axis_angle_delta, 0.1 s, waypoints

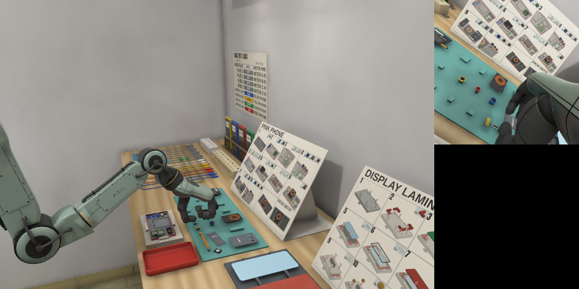R 523 268 48, 2 0 -100, 96 28 2, 7, tips 22 37 129, 24 74 130, 8 52 90, -14 49 80. Camera 619 -724 603, -3 96 -29, 100 1 -5

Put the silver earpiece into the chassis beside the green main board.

position: 0.0 0.0 -0.9; rotation: 0.49 -0.84 0.24 0.1; gripper: 0.6; thumb: 0.0 0.1 0.0; index: 0.0 -0.2 0.0; middle: 0.1 0.0 0.0
